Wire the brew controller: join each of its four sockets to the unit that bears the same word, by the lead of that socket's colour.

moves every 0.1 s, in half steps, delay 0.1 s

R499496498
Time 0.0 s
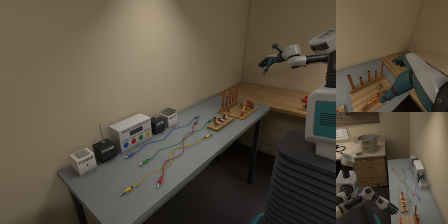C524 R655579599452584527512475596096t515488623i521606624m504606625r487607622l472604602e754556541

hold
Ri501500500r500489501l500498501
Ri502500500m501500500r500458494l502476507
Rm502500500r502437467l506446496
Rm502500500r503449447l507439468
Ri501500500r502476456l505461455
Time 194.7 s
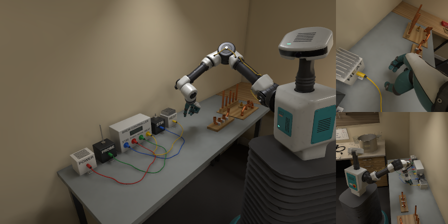C524 R524637551470594517571510570039t515520624i524575625m506575625r490540566l479539560e579545548

R490530528489542509500t500499500r500500499
R494518519492526506500
R500508508497512503500
hold
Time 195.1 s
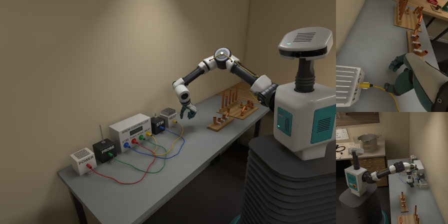C524 R522644558470594518587519545042t515518624i524576626m506576625r490540566l479539560e576551550

hold
hold
hold
B501500504
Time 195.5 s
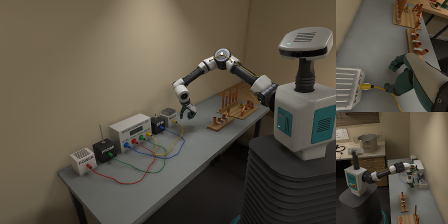C524 R522645558469593519588520543043t515518624i524576626m506576625r490540566l479539560e576552551

B504499514
B508497530
B513496545
B517496558
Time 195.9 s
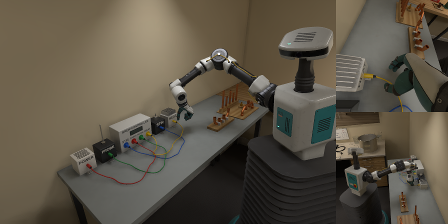C524 R514644551468593517585521548043t515518624i524576626m506576625r490540566l479539560e570552548

B519495566
B520495571
B520495572
B519496568
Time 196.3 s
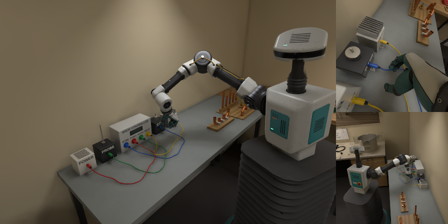C524 R487645524466593510574520564043t515518624i524576626m506576625r490540566l479539560e545552533

B517496562
B515496552
B511497539
B506498523
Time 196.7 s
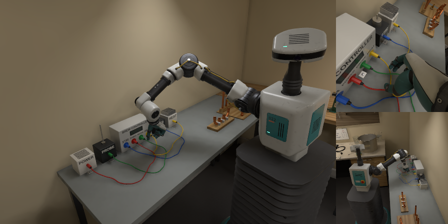C524 R469645496464593504562520576043t515518624i524576626m506576625r490540566l479539560e524552514

hold
hold
hold
hold
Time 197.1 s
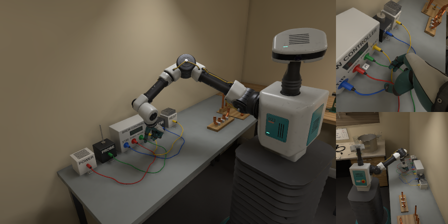C524 R468645492464593503560520577043t515518624i524576626m506576625r490540566l479539560e520552510

hold
R480502511490504497500t500505500i500494500m500495500
R461508526481508493500
R443516540474512490500t500505500i500494500m500495500
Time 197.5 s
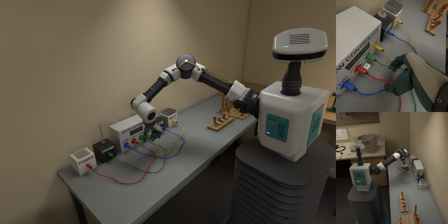C524 R465645493466594500562523575038t515520624i524573626m506573625r490540566l479539560e520552510

R434522541474512490500t500504500i500494500m500495500
R436526536476510491500t500504500i500494500m500495500
R444528528479508492500t500504500i500494500m500495500
R464526517487504496500t500504500i500494500m500495500
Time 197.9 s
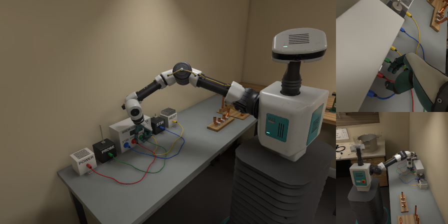C524 R452651500473595486569530566026t515525624i524566626m506567625r490540566l479539560e516561510

R481518507t500504500i500494500m500495500
R496508501t500504500i500493499m500495500
Rt500504500i500493499m500495500
Rt500504500i500499499m500495500
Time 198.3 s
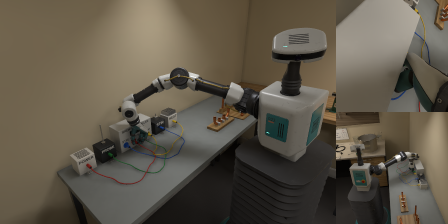C524 R448655502474595482570532564015t515530624i524559626m506561625r490540566l479539560e513566507

Rt500505500m500495500
R502496499500502500500t500505500m500495500
Rt500499500m500495500
Rt500504499i499497500m500498499l500500499
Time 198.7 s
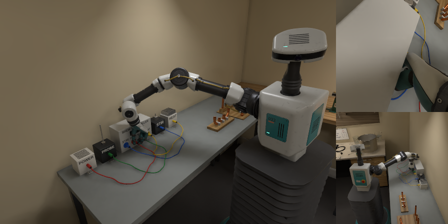C524 R448655502473595482571532563009t515534625i524560625m506556626r490540566l479539560e513566507

Rt501510497i499494499m499496497r500501498l500500498
Rt501516495i499492498m499494496r500500497l500500497
Rt501516494i499493497m499493496r500500497
Rt501516494i498492497m500492496r500500497l501500497
